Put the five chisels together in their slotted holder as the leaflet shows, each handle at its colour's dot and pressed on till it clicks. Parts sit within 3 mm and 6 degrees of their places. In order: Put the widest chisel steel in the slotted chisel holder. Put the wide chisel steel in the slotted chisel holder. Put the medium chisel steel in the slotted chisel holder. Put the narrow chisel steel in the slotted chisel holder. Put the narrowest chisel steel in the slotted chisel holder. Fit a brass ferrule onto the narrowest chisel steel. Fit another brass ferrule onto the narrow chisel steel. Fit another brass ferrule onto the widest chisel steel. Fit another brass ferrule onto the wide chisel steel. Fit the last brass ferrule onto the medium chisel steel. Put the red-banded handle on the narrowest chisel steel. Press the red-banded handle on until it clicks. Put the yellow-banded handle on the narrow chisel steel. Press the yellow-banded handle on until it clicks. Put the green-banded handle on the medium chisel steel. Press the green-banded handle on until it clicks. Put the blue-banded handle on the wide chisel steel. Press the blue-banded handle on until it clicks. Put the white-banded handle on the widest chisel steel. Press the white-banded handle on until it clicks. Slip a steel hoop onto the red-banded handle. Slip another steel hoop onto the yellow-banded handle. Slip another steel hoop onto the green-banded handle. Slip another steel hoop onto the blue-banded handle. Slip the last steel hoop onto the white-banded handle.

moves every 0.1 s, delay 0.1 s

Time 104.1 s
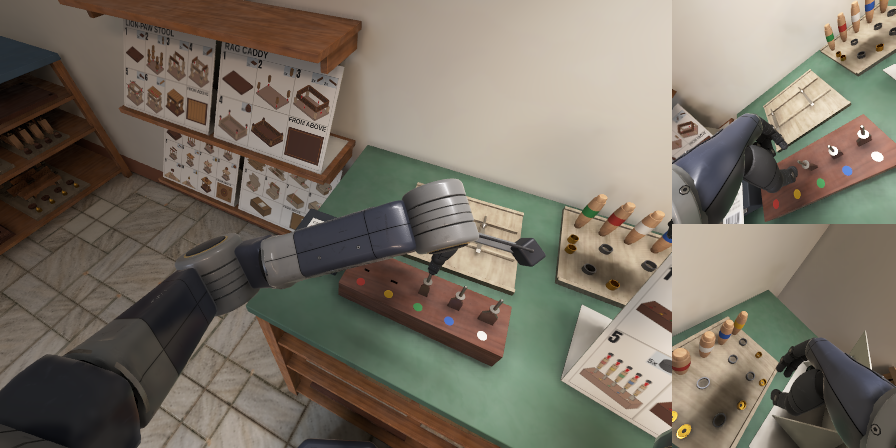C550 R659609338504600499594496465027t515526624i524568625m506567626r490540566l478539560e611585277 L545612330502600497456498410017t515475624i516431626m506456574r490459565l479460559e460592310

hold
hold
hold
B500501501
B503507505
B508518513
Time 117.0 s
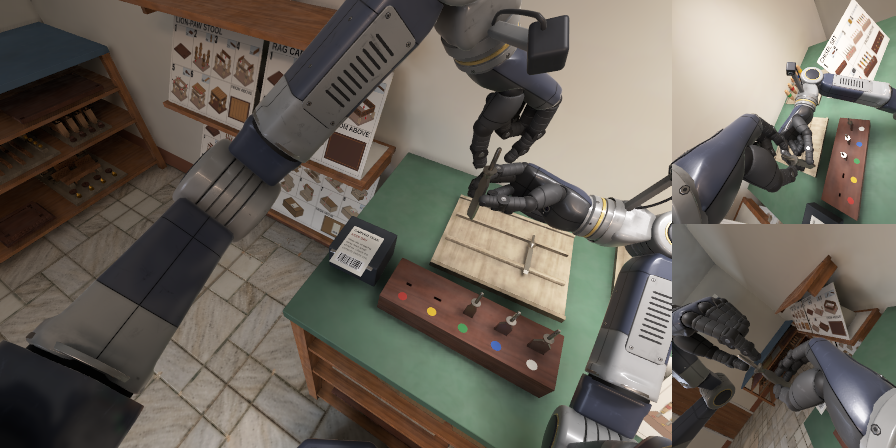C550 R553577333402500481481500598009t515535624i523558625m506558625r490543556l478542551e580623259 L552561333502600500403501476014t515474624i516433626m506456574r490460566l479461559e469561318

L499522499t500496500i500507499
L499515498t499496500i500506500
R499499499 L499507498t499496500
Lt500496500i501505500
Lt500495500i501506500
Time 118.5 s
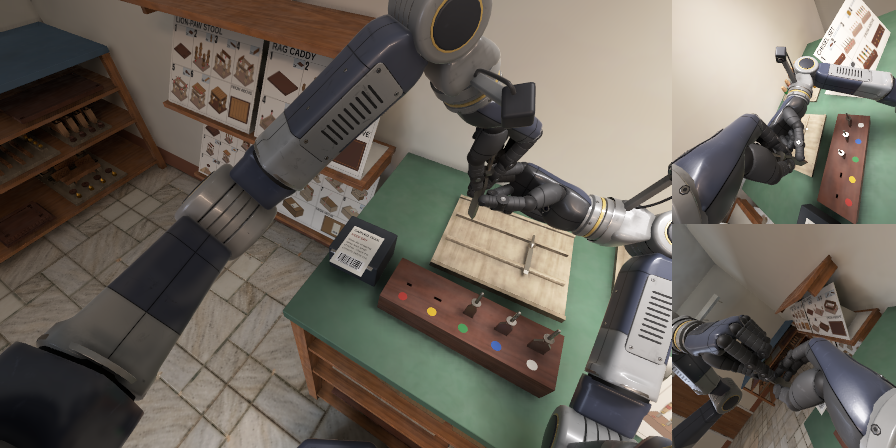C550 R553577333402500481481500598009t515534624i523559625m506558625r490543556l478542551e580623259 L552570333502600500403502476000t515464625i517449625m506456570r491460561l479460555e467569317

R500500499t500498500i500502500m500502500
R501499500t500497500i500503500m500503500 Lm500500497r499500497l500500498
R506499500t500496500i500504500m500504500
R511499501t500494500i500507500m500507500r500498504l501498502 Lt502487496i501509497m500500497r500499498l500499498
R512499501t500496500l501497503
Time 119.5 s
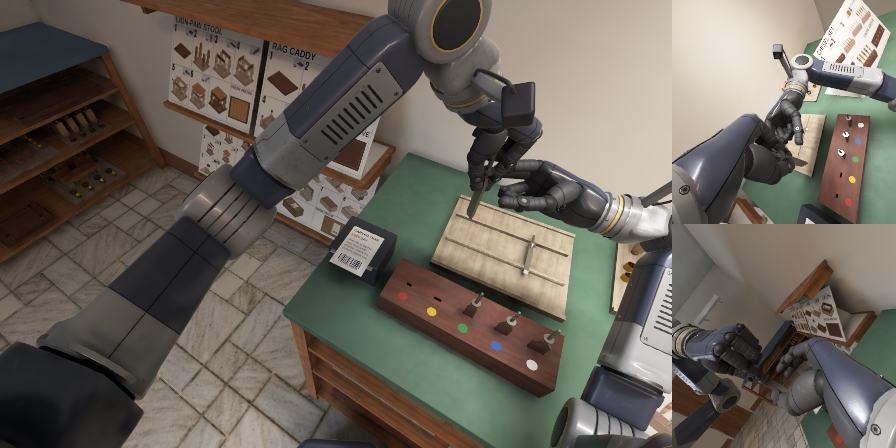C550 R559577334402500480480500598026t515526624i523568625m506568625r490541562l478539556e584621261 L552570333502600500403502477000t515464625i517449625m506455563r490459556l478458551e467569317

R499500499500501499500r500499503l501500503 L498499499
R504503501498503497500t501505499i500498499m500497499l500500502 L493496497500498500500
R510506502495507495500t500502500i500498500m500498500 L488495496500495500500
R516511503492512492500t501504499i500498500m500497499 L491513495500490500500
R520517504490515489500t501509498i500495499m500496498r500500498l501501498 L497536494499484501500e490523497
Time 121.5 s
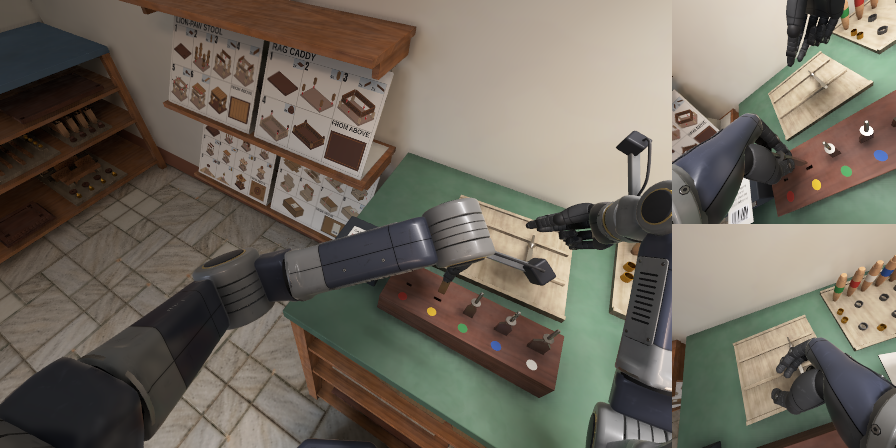C549 R599614349447574541584542534023t515528625i523566625m506566625r490540566l478539560e591617260 L553621329500600495449496414000t515464625i517449625m506455562r490457556l478458551e465596307

R518515508486518490500
R517515508485517490500
R517515508485517490500
R518515507485517490500
R518514507485517490500
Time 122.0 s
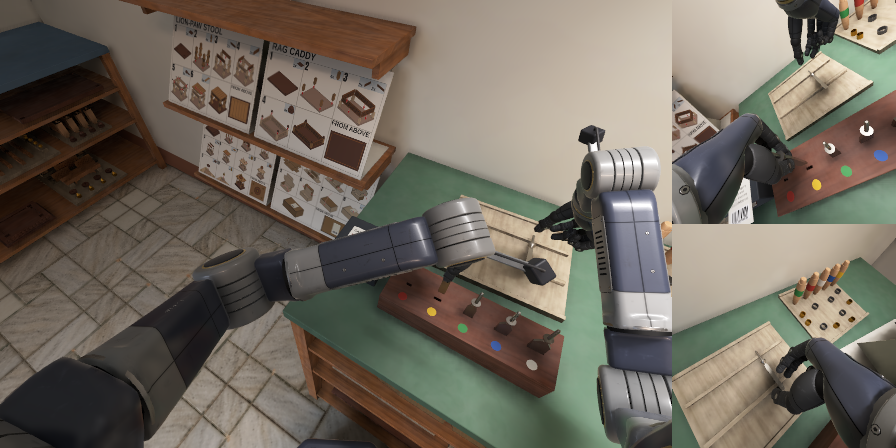C550 R610624354475592531596529493023t515528625i523566625m506566625r490540566l478539560e596609270 L553621328500600495449496414000t515464625i517449625m506455562r490457556l478458551e465596307

R518513507485517490500
R519513506485517490500
R520511504485516490500
R519509502486514491500 Lt503486495
R514506500490511493500
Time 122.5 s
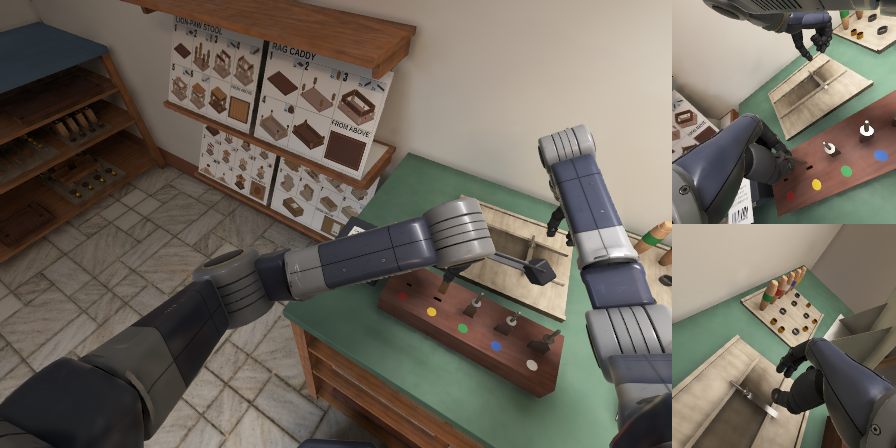C550 R623632356498600507591504458023t515528625i523566625m506566625r490540566l478539560e595598286 L553621328500600495449496414000t515464625i517449625m506455562r490457556l478458551e465596307

R509503498493508495500
R504500498
hold
hold
hold
hold
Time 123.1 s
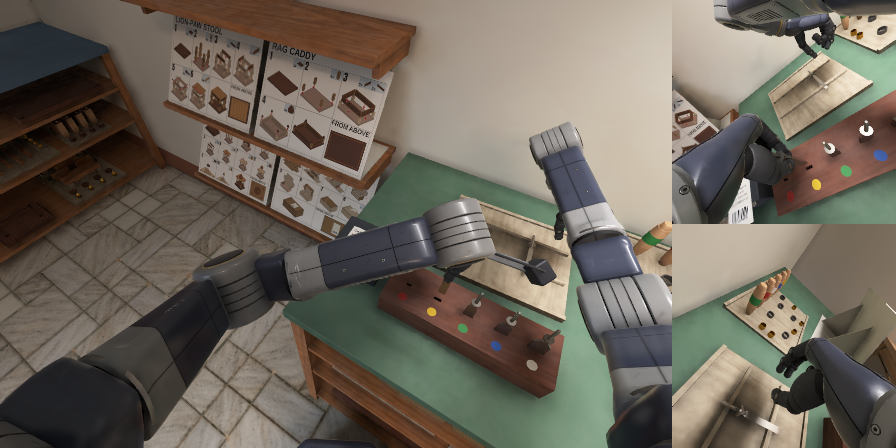C550 R627633356504600497586495450023t515528625i523566625m506566625r490540566l478539560e592592293 L553621328500600495449496414000t515464624i517449625m506455562r490457556l478458551e465596307

L498500498500499500500
L497501497500498500500
L497502497500498500500
L497503497500498500500
L498503498
L499504499
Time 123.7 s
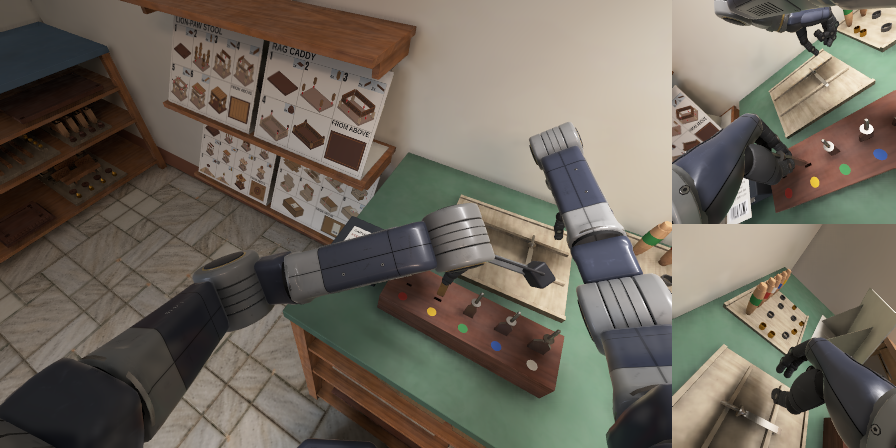C550 R627633356504600498586495450023t515528625i523566625m506566625r490540566l478539560e592592293 L552623327500600495452495412000t515464624i517449625m506455562r490457556l478458551e465597306

L499505499
L499505499
L499505499
L499505499
L499504499
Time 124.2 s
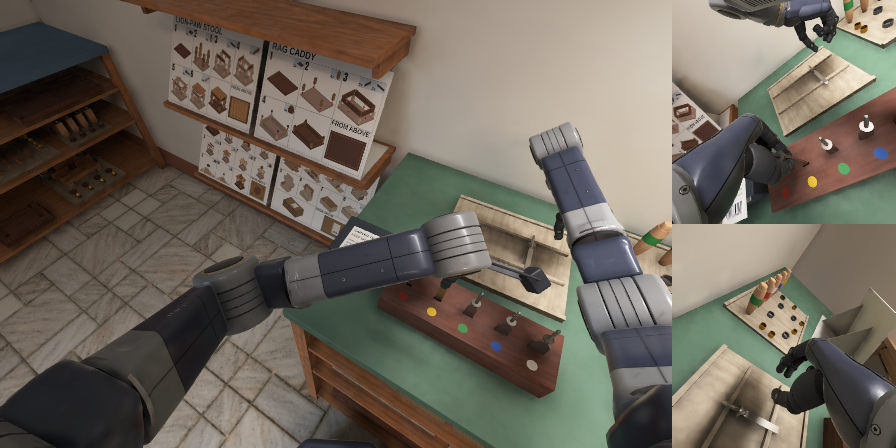C550 R627633356504600498586495450023t515528625i523566625m506566625r490540566l478539560e592592293 L552626327500600495452495412000t515464624i517449625m506455562r490457556l478458551e464599305

L499504499
L498505499
L498505499
L499505499
L499505499
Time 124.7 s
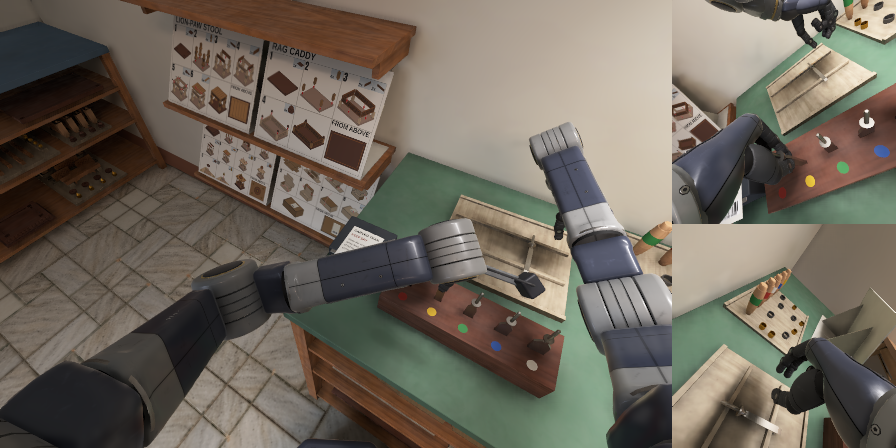C550 R627633356504600498586495450023t515528625i523566625m506566625r490540566l478539560e592592293 L552629327500600495452495412000t515464624i517449625m506455562r490457556l478458551e464600304

L499505499
L499505499
L499505499
L499504499
L499502499
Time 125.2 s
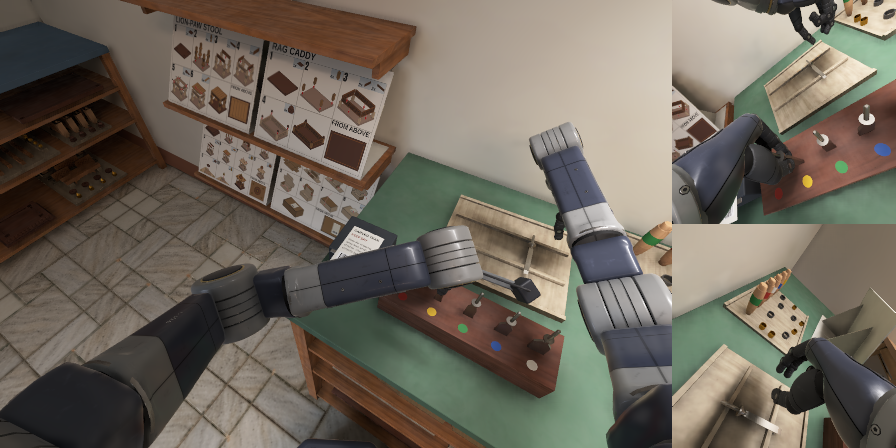C550 R627633356504600498586495450023t515528625i523566625m506566625r490540566l478539560e592592293 L552632327500600495452495412000t515464624i517449625m506455562r490457556l478458551e463602303

hold
hold
L499505499
L499510499t502489497i501506498
L499511499t500496499i500502500
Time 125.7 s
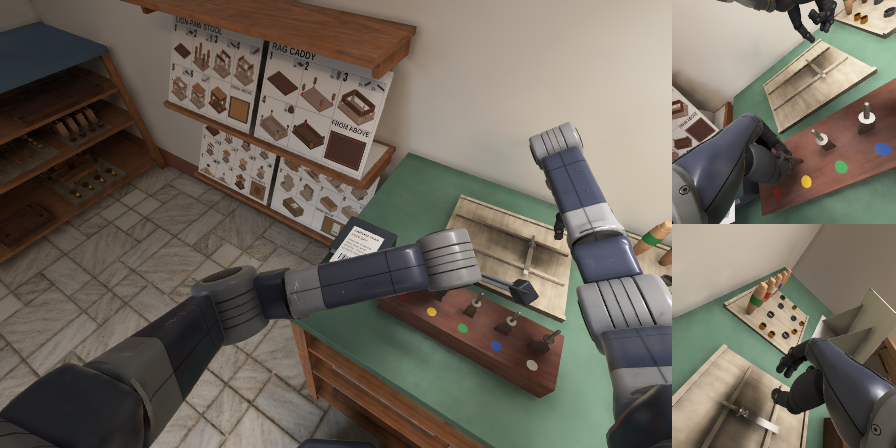C550 R627633356504600498586495450023t515528625i523566625m506566625r490540566l478539560e592592293 L552634327500600495452495412000t515464624i517449625m506455562r490457556l478458551e463602303

L499509498t500501500i500499500
L499505498t500502500i500498501
Lt500504500i499498501
Lt500505500i499497501
Lt500511500i498487500m500501505r500502504l500502504
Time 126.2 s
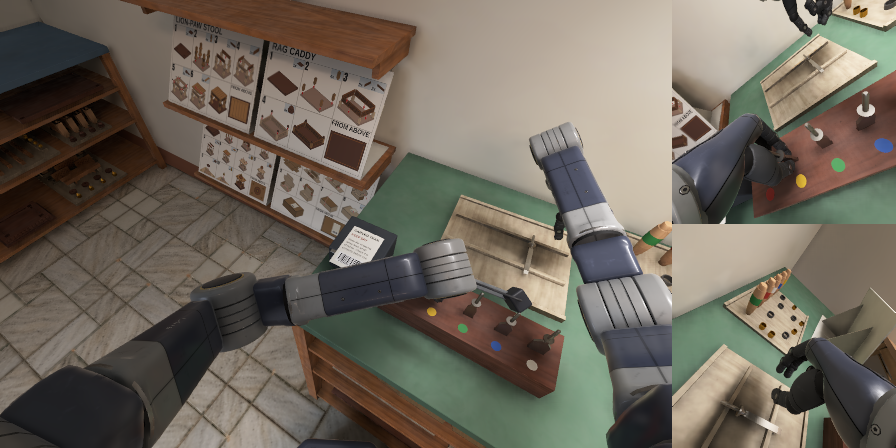C550 R627633356504600498586495450023t515528625i523566625m506566625r490540566l478539560e592592293 L552638327500600495452495412001t515466624i516446626m506455562r490457556l478458551e462604302

Lt500511500i498482500m500501506r500501503l500501503
R498500499 L499497500t500506500m500500505r500502506l501502506
R493503499 L499489500t500500499i500495499m500500502l500500503
R487507500 L499479499t500498500m500500502l500500503e502490508
R479513501 L499468499m500500502r500500502l500500502e504486510
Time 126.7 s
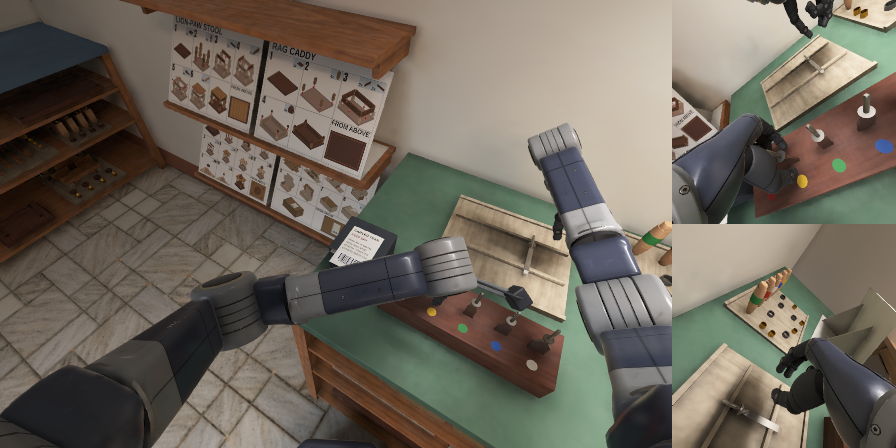C550 R626634356504600498586495450023t515528625i523566625m506566625r490540566l478539560e591593293 L552636327500600495452495412019t515477624i515429626m506456568r490460562l478460556e463603302

R474517501 L499462499m500500502r500500502e506484510
R476512499 L499467498m500500502r500500502e506485509
R483505497 L499477499m500500502r500500502l501500501
R490501498 L499488499500500500500m500500502r500500502
Lm500500502
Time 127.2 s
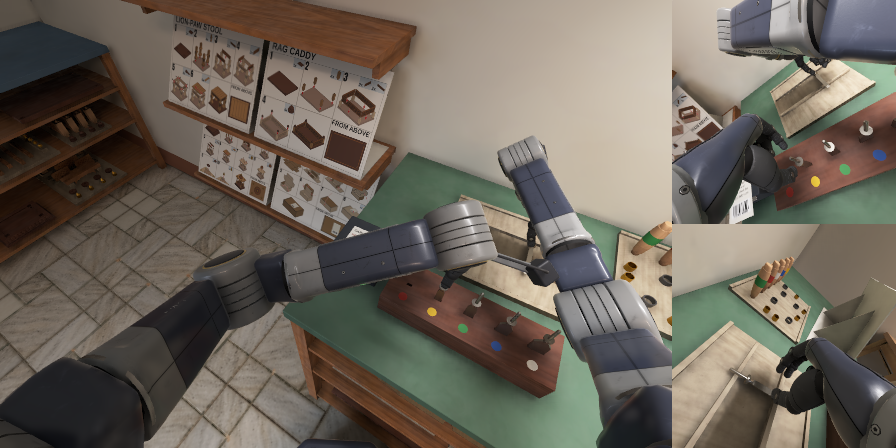C550 R615640356505600498586495450023t515528625i523566625m506566625r490540566l478539560e587597293 L552620327500600495452496412017t515475625i515431626m506456571r490460565l478460559e466596307

Lm500500502
Lm500500502l500501501
hold
L499499499
hold
R500498498
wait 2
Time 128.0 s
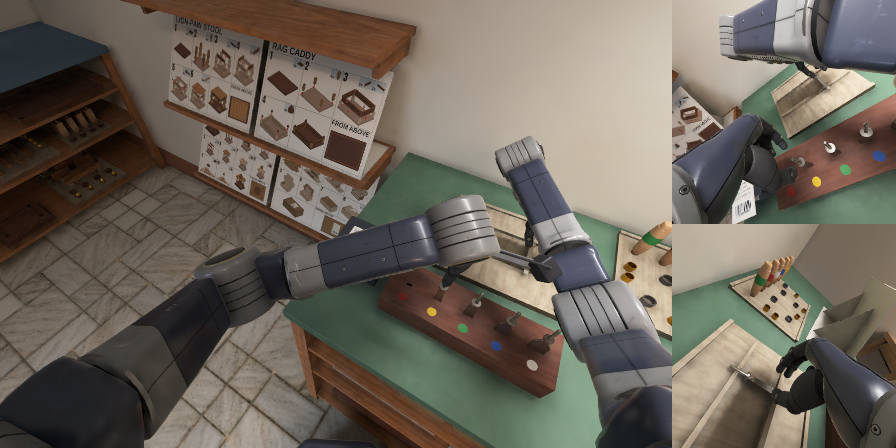C550 R614640356504600498586495450023t515528625i523566625m506566625r490540566l478539560e587597293 L552619327500600495452496412017t515475625i515431626m506457574r490460566l479461560e466596307

hold
R499506499
R499513499
R499518499500501500500
R499519499
R499517499e498499502
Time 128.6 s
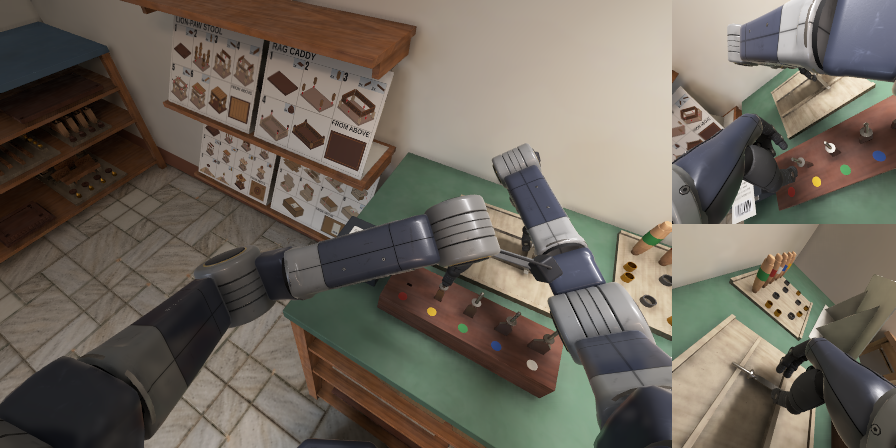C550 R614646356504600497586495449023t515528625i523566625m506566625r490540566l478539560e585598293 L552619327500600495452496412017t515475625i515431626m506457574r490460566l479461560e466595307

R499513499t500505499i500497500m500497500
R500506499t500506499i500496500m500496500
Rt500505500m500496500
Rt500503500i500496500m500496500
Rt500503500i500496500m500496500
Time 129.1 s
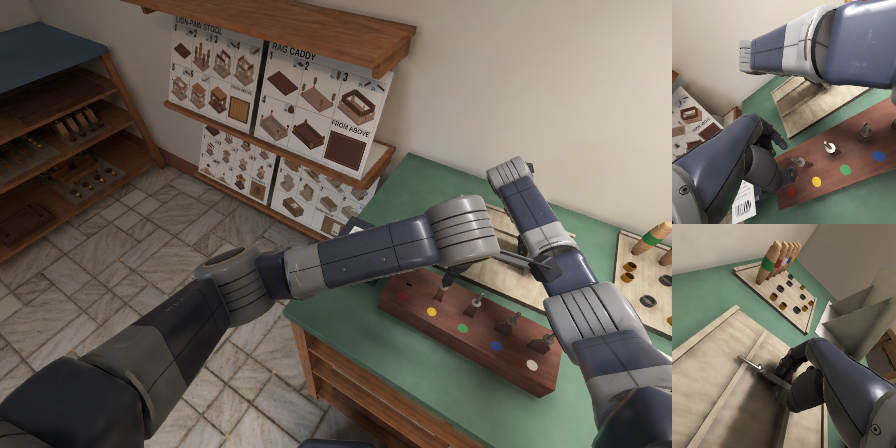C550 R614652356504600497586495449015t515533624i523562625m506562625r490540566l478539560e585599293 L552619327500600495452496412017t515475625i515431626m506457574r490460566l479461560e466596307

Rt500504500i500496500m500496500
Rt500503500i500499500m500499500l500500499
Rt501509497i500497499m500497498r500501498l500500498
Rt502516494i499493497m500493496r500500497l501500497
Rt502516494r500500497
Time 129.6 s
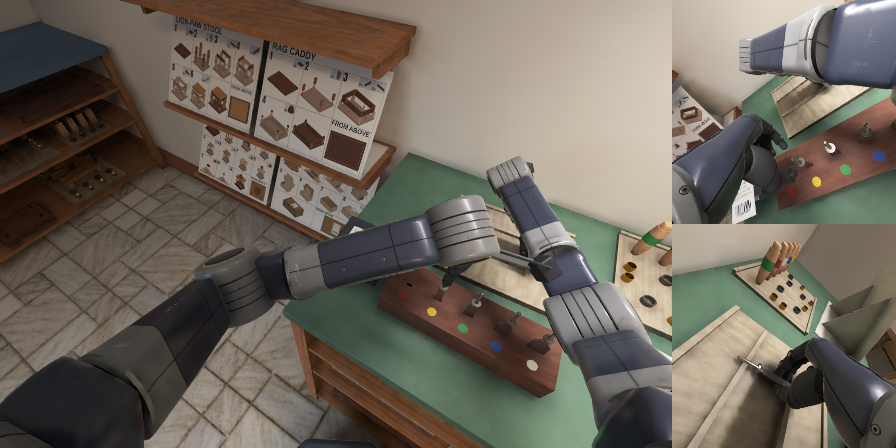C550 R614652356504600497586495449007t515536624i523558625m506559625r490540566l478539559e585599293 L552619327500600495452496412017t515475625i515431626m506457574r490460566l479461560e466596307

R499497498i498492497m500492497r500500497l501501497
R499489498t502515494r500500497
R499481499500499500500t502516494i499491497m499491497r500500497l500500498
R496479498504496502500i499491497r500500497l500500498
R493480496508492505500
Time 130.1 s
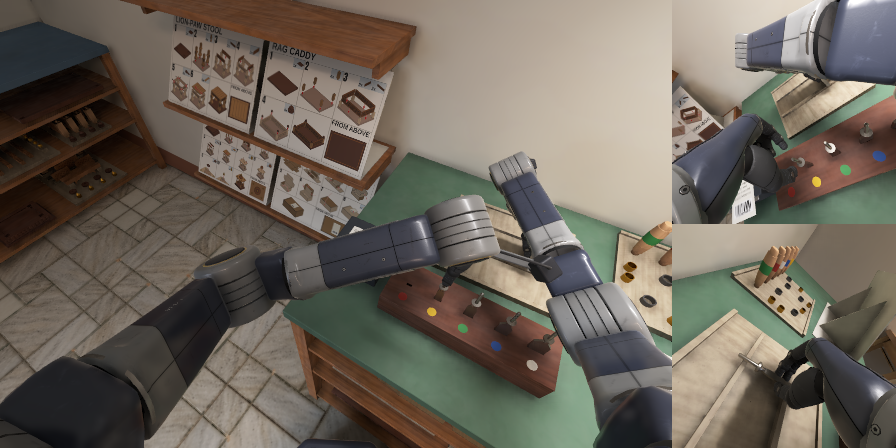C550 R614648356504600498586495450005t516538623i523558625m507558625r490540561l479540555e586598293 L552619327500600495452496412017t515475625i515431626m506457574r490460566l479461560e466596307

R488479493511487508500r500501497l500501498
R483476491514484510500
R480476490516484510500
R478477490516483510500t501517494r499501499l500501499
R477478491515483511500
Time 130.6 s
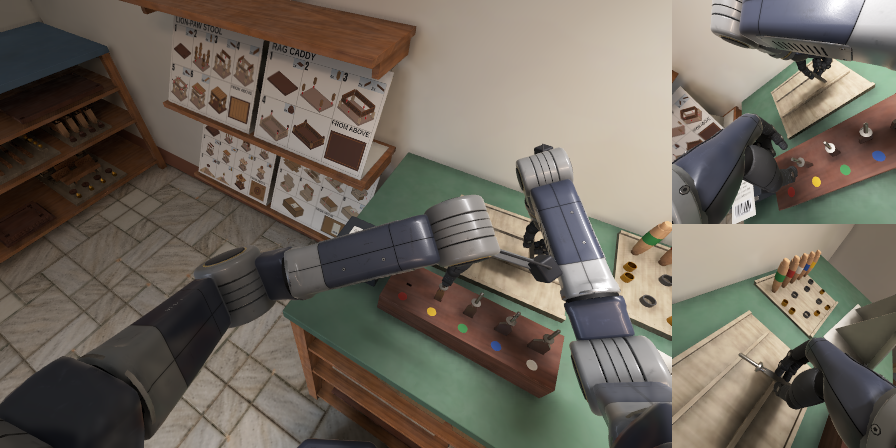C550 R607636354487597519595518473005t516538624i523558625m506557625r491541557l479541552e591608278 L552619327500600495452495412017t515475625i515431626m506457574r490460566l479461560e466596307

R477479491515483511500
R478479491516483511500r500501499e498514475
R478479491516483511500
R477480491516483510500
R476481492516483510500
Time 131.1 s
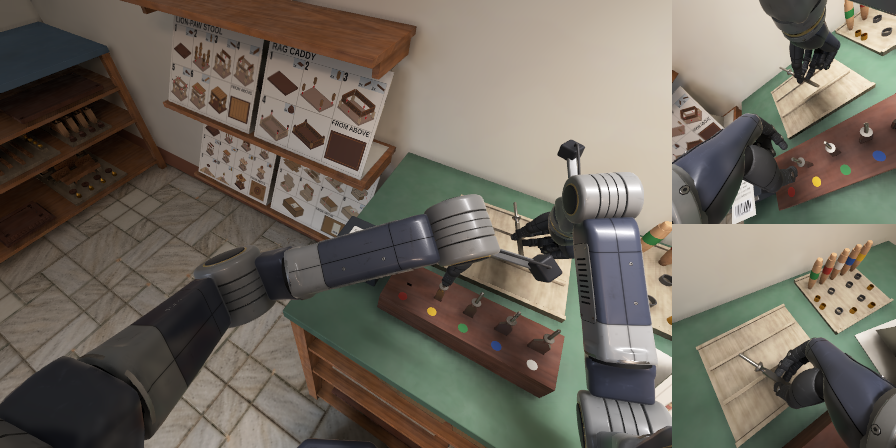C550 R594624350459583538591539513005t515538624i523558625m506558625r490542556l478542551e590617263 L552619327500600495452495412017t515475625i515431626m506457574r490460566l479461560e466595307

R477481492515483511500
R477481492515483511500 L499498499
R477481492516483511500 L499490500501504500500
R476482492516483511500 L498480500501509499500
R476482492516483511500 L496468502501515499500
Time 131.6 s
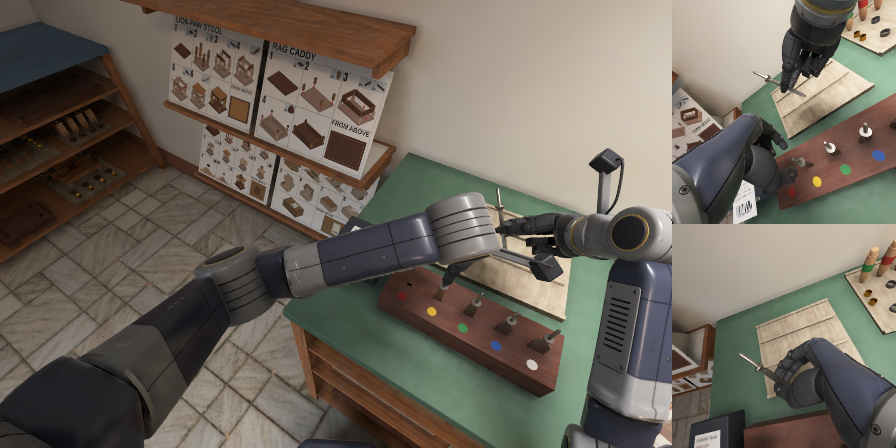C549 R580613346432560542572545553005t515538624i523558625m506558625r490542556l478542551e583624254 L552617328500600495450496413017t515475625i515431626m506457574r490460566l479461560e466595308

R476482493516483510500 L494458504501519500500
R475482493516483510500 L494452506501521499500
R475483493515483511500 L493451506501522499500e494472514
R475483493515483511500 L493450506501523500500
R475483493516483511500 L492450506501523499500
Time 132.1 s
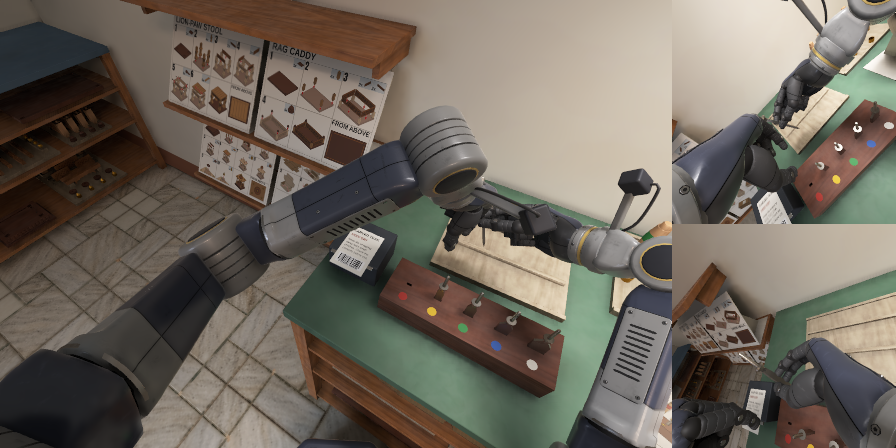C549 R566603343410533530541536584005t515538624i523558625m506558625r490542556l478542551e576627249 L550595330500600498423498436017t515475625i515431626m506457574r490460566l479461560e463584314

R474483493516484511500 L492451506500523499500
R473484494516484511500 L491452507501522499500
R474485494515484511500 L491455507501521499500
R475486494514484510500e502499503 L491463507501518500500
R480490495511488507500 L493480505501513500500
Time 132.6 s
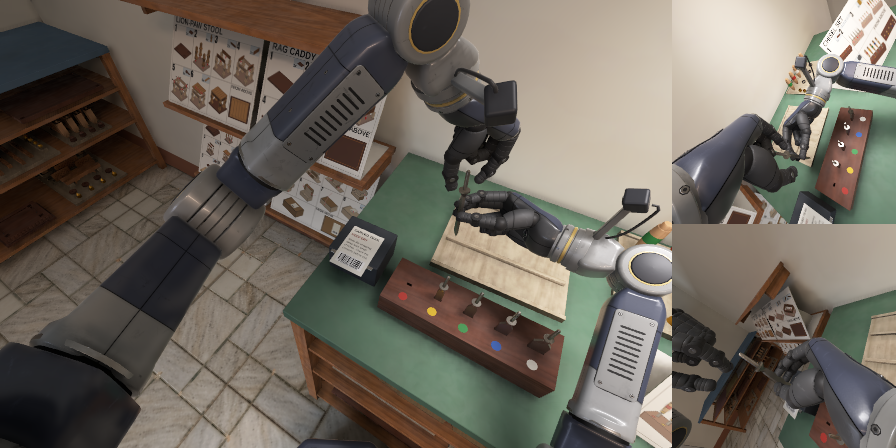C550 R552593339400508506507512599005t515538624i523558625m506558625r490542556l478542551e572628249 L546569335500600499404500474017t515475625i515431626m506457574r490460566l479461560e464568318

R486495496507492505500 L495495504500508499500
R492497497504496503500 L496501502500504500500
hold
hold
L499500498
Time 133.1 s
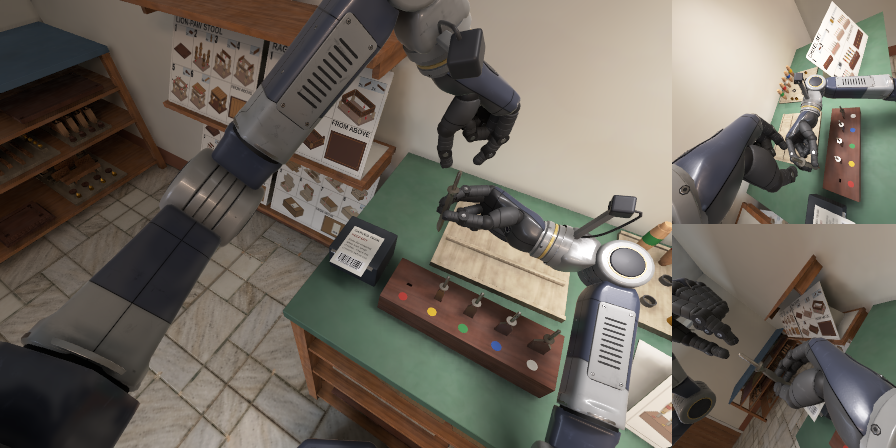C550 R545590337400500493493500600005t515538624i523558625m506558625r490542556l478542551e572628250 L544564337500600500401500488017t515475625i515431626m506457574r490460566l479461560e464565319

R499500499 L499501499
L499507500
L500514500499500500500
L500522500499499500500
L500527499499499501500t500495500i500505500
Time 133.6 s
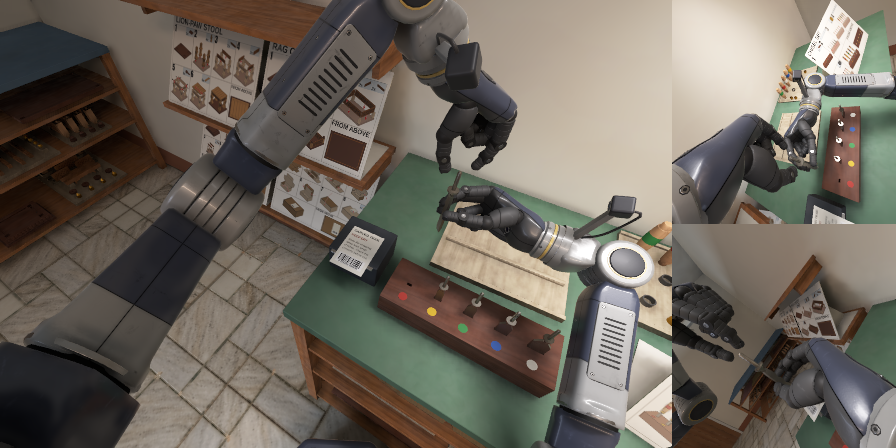C550 R545590337400500493493500600005t515538624i523558625m506558625r490542556l478542551e572628250 L544567337500600499401500488017t515475625i515431626m506457574r490460566l479461560e464567319

L499528499i500506500
L499527499t500495500i500506500e492518497
L499521499t500495500i500506500e492513498
L499514499t500496500i501506500
L499507499t500495500i501507500
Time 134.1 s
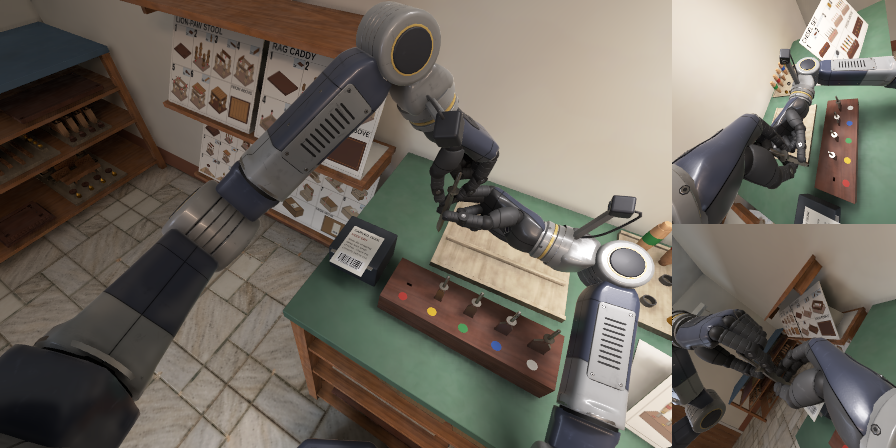C550 R545590337400500493493500600005t515538624i523558625m506558625r490542556l478542551e572628250 L544582337499600498401499487007t515469625i515438626m506456574r490460566l479461560e461576317

Lt500495500i501507500
Lt500495500i501506500
Rt500516494m500492496r500501499l500500499 Lt500495500i501506499
Lt500495500i500503499
Lt500496498i500506498l500500499
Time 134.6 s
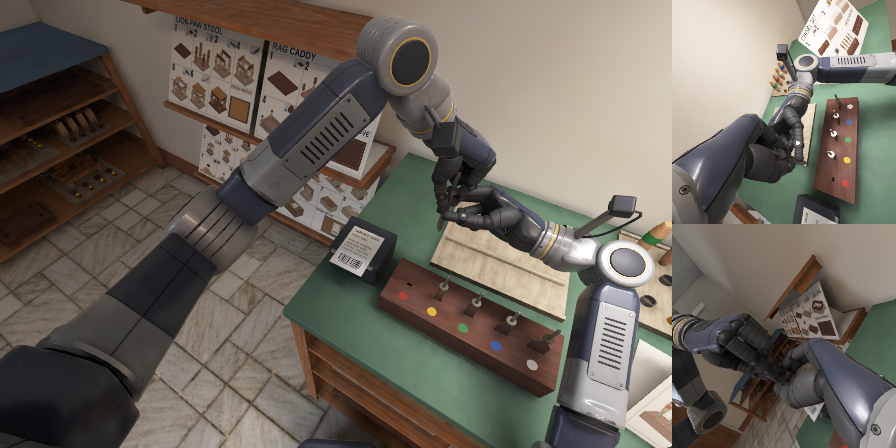C550 R545590337400500493493500600005t515538624i523558625m506558625r490543556l478542551e572628250 L544583337499600498401499487000t515463625i517446626m506456574r490460566l479461560e460577317

Lt501492497i502510497m500500498r500500498l500499498
Lt501489496i503515495m500500497r500500497l501500497
Lt501488496m500500497r500500497l501499497
Lm500500497r500500497
R499499499t501513496i499494498m499494497 Lm500500497r500500497l501500498
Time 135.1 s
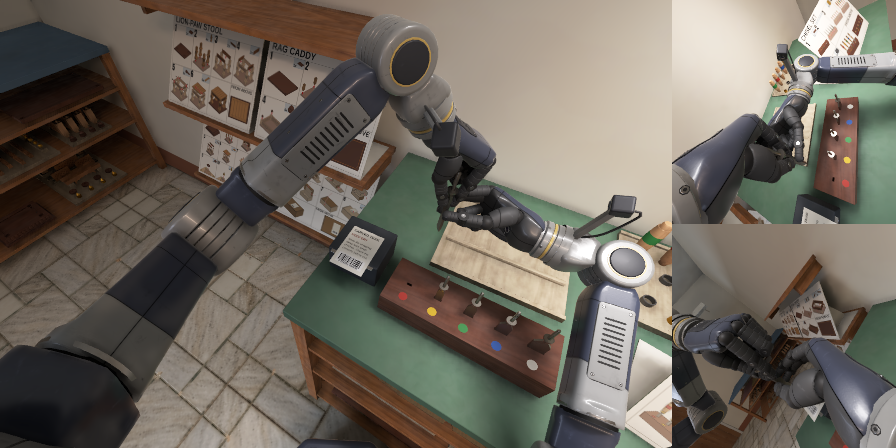C550 R545590337400500493493500600005t515538624i523557625m507557625r490543555l478542550e572628250 L544583337499600498401499487000t515462625i518447626m506456571r490460563l479461557e460577317

Rt500504498i500498499m500498499 Lm500500497r500500497l500500498
R499499499500499500500t500499500i500501500m500501500
Rt500498500i500502500m500502500 Lm500500497r500500497l500500498
R501499499t500498500i500504500m500504500
R506499500t500497500i500504500m500504500 Lt502488496i501512495m500500497r500499498l500499498
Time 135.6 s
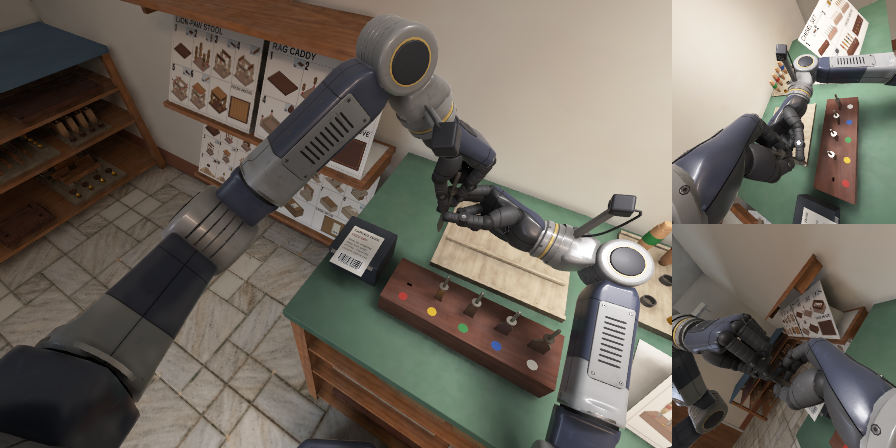C550 R545590337400500492492500600009t515535624i524559625m507559625r490543555l478542550e573628250 L544583337499600498401499487000t515462624i518448626m506456567r490460560l479460554e460577317

R511500500t500494500i500505500m500506500r500498504l501499503
R513500500r500499503l500499503 Lm500499498r500499499l500499499
R511499500i500503500r500498507l501498506
R506499499r500499504l500499503 Lm500499498r499499499l500499499
hold
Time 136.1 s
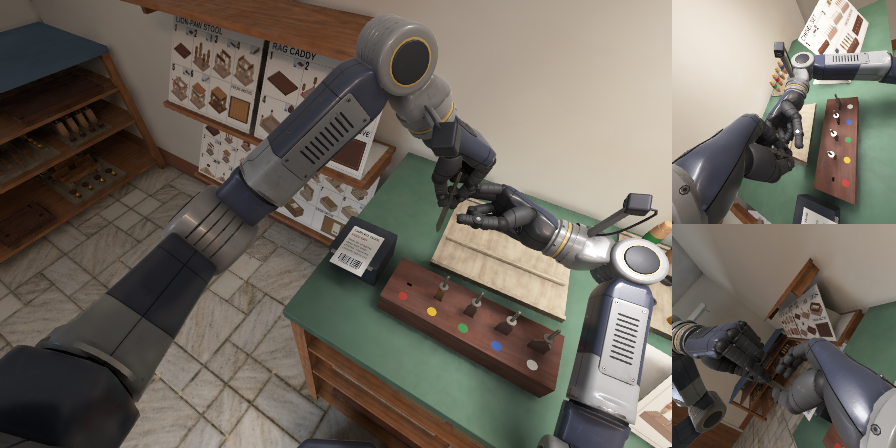C550 R551590337400500492492500600021t514529624i524565625m507566625r490541560l478540554e575627252 L544583337499600498401499487000t515462624i518448626m506455564r490459557l478459552e460577317

Rt500499500r500500502l500500502
Lt502488496r500499499
Rr500500502
Rr500500502l501500502
Rr500500502
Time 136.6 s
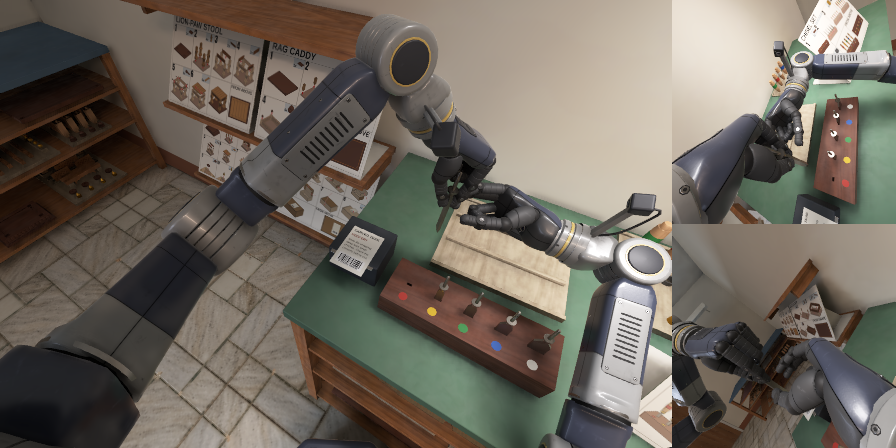C550 R552590337400500492492500600023t514528624i524566625m507566625r490541564l478539558e575627252 L544583337499600498401499487000t515462624i518448626m506455562r490458556l478458551e460577317

R498500500
hold
hold
hold
R509501499498503496500t501497500i500503500m500503500 L494494499500498500500t503488496i500512496r500499500
R520503500495506493500 L490492498500496500500
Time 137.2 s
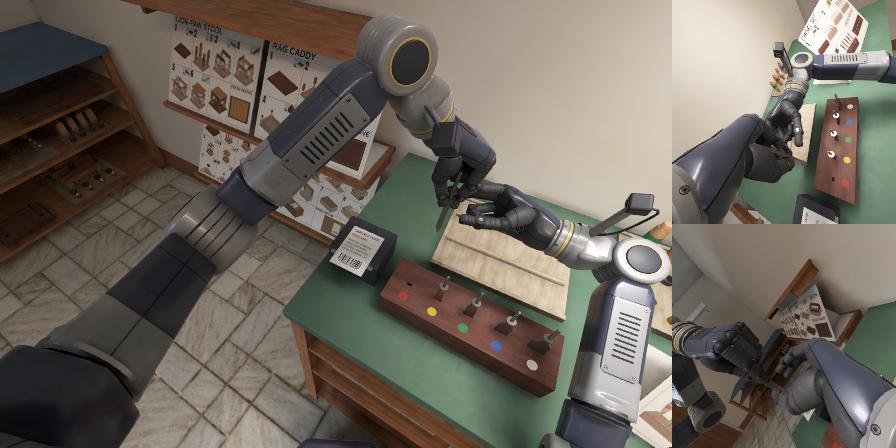C550 R551590338400500492492500600023t514528624i524566625m507566625r490541566l479539559e575627252 L544583337499600498401499487000t515462624i518448626m506455562r490458556l478458551e460577317

R531510501491509489500 L489503498500491500500
R538517502488512486500t500499500 L491518498500486499500
R542521503487514484500 L494529498500482499500
R543523504487514483500e519492497 L496534498500479500500
R543524505487514483500 L498536499500478500500
